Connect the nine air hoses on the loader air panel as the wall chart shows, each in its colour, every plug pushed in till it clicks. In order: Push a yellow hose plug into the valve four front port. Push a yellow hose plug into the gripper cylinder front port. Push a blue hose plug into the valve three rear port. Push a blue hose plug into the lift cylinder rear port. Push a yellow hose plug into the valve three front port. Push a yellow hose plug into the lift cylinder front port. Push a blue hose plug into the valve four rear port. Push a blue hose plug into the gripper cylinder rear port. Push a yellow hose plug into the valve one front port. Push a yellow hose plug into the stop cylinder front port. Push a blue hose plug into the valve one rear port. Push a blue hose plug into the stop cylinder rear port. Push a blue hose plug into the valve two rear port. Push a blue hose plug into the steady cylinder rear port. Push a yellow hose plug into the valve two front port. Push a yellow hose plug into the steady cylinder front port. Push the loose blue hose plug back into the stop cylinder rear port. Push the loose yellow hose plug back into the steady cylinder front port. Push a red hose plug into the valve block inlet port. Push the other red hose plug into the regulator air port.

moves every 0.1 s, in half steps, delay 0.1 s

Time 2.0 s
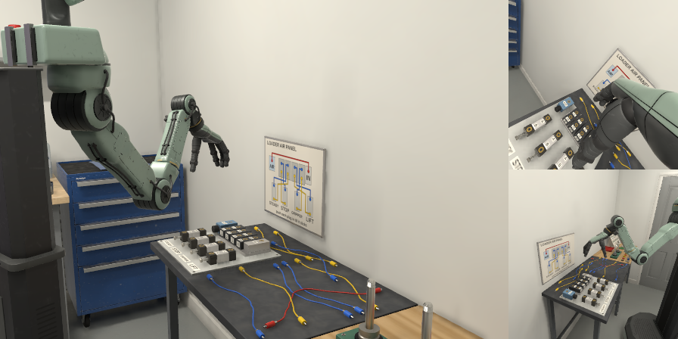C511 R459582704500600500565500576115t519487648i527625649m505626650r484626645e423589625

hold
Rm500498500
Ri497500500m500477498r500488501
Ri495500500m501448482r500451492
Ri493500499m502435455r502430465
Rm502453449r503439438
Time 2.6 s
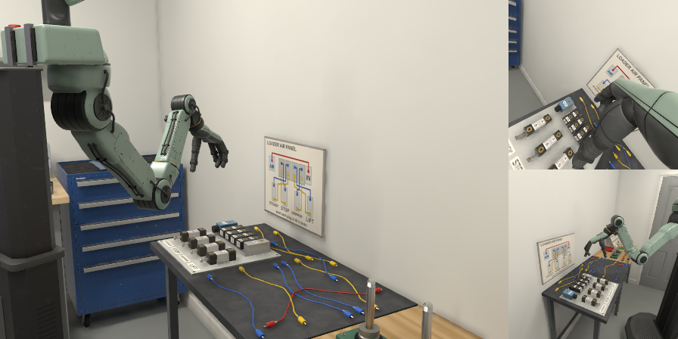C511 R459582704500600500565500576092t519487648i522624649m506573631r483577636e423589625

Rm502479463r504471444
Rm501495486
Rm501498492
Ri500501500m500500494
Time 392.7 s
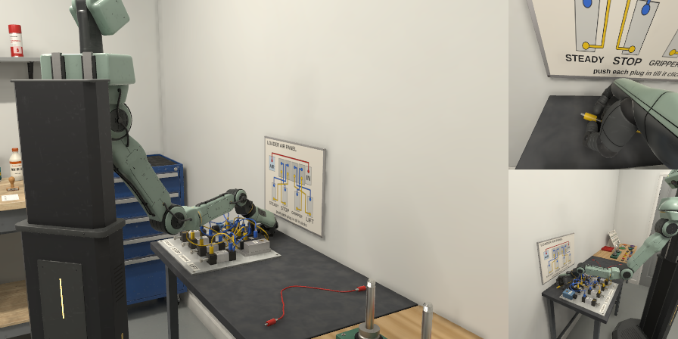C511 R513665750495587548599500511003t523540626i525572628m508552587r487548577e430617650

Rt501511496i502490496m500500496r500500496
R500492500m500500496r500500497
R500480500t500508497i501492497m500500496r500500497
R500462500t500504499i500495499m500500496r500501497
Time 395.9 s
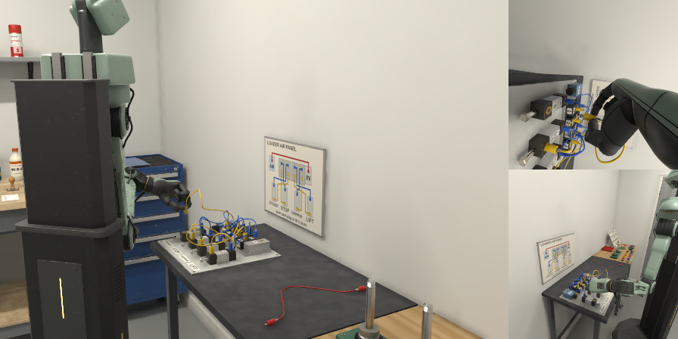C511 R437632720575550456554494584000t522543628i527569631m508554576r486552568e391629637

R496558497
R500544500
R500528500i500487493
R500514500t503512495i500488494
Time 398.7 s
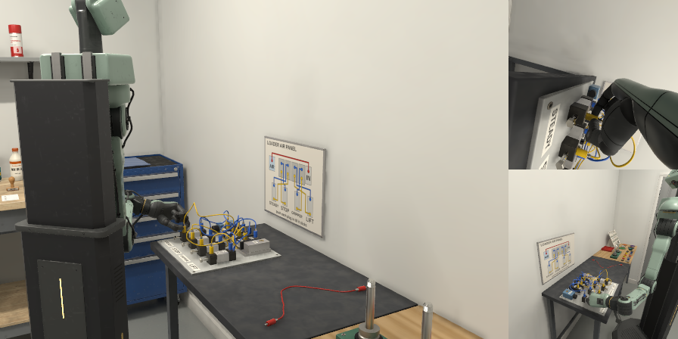C511 R436648720577544453554497584000t520544628i524570631m508555576r486552568e391629636

R503504496
R502502495
R502502495
hold
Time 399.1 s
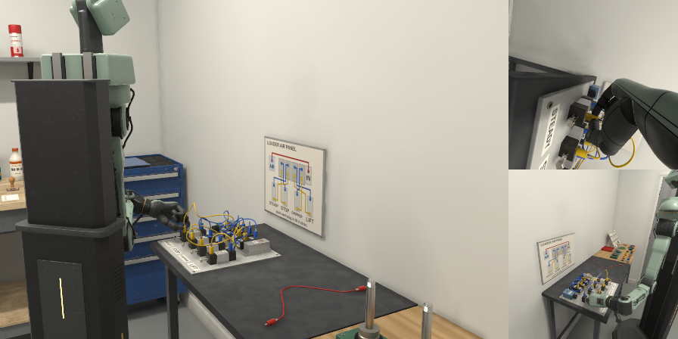C511 R436648720576544452554498584000t521544628i524570631m508555576r486552568e391629636

hold
R500500500500500500500
hold
hold
hold
R500500500
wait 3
Rt503517491i504482490
Rt501508496i501492496
Rt500499500i500499500
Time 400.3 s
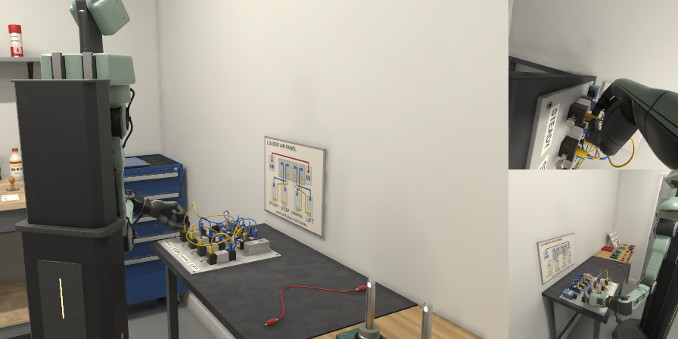C511 R436648720576544452554498584000t521543628i524570631m508555576r486552568e391629636

Ri500501500
Rt500499500
Rt500499500i500501500
Rt500498500i500502500
Rt500494501i499506500m500499502r500499502
Rt501491501i499509499m500499506r500498506
Rt501494500i499506499m500500507r500497508
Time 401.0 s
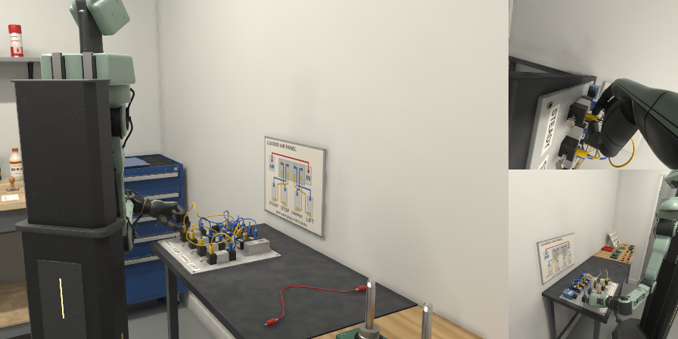C511 R436648720576544452554498584009t521537629i523577631m508554578r487551570e391629636

Rt501497500m500500507r500498508
Ri500499500m500500506r500499506
Rm500499505
Rm500499504r500500502
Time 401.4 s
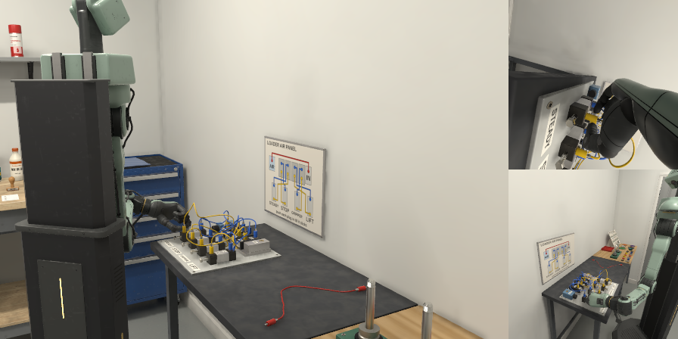C511 R436648720576544452554498584013t522534629i523579630m508553587r487548579e391629636

hold
hold
R497498499m500500501
R492492502
R484484508
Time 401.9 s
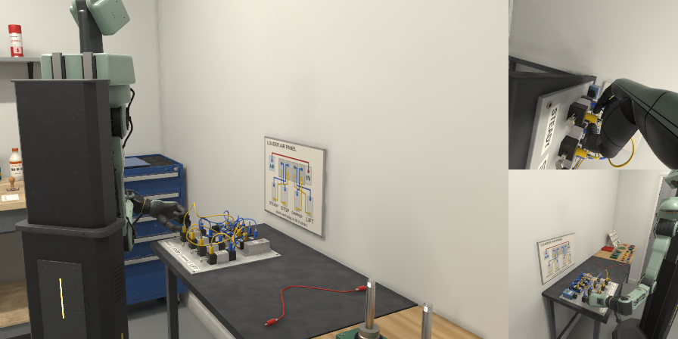C511 R435648720576544452554498584013t522534629i523579630m508552589r487548579e391629636

R481470512
R481458512499500498500
R486442507
R491428505
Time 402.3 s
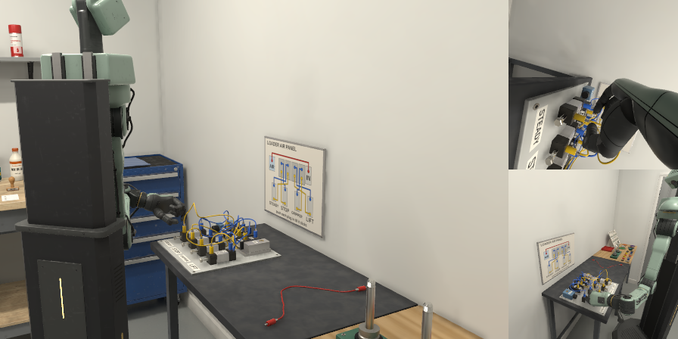C511 R431638722577543453553498585012t522534629i523579630m508553589r487548579e389628640

R496420502
R500414500
R504412500
R511416495505502502500
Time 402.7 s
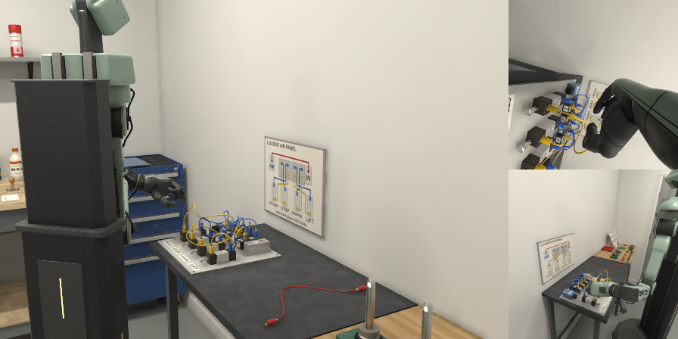C511 R431621722577543453553498585012t522534629i523579630m508553589r487548579e388626644

R530424485518506504500
R553434471530510507500
R578446456542516508500
R601458442552520509500
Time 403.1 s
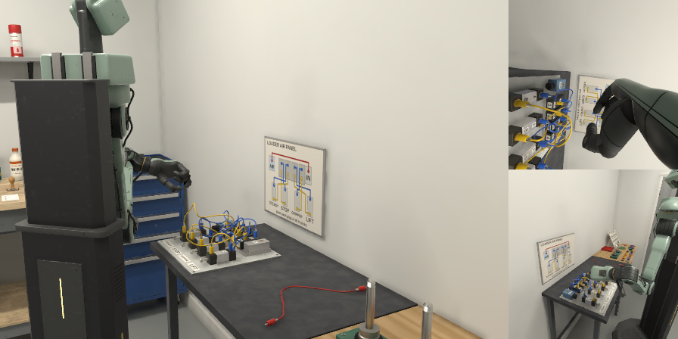C511 R442605716571558459560482578012t522534629i523579630m508553589r487548579e392626646

R610472430553524507500
R609482424549526504500
R607492419544528502500
R604502413538530501500
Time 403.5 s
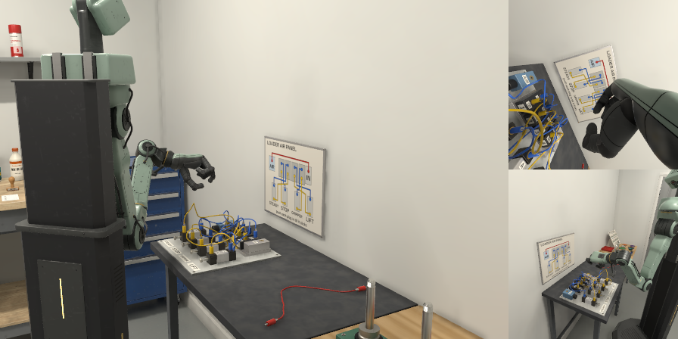C511 R466601700560575472575460554012t522534629i523579630m508553589r487549579e400629637

R601508412536530500500
R598508414533530499500
R599508416530532498500
R600510415532534497500
